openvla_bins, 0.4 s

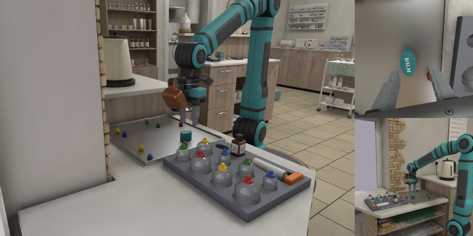R 41 9 943, -1 95 31, 74 21 -64, 45. Camera 1096, 2 -95 -30

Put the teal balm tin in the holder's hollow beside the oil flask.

125 139 135 126 136 131 105
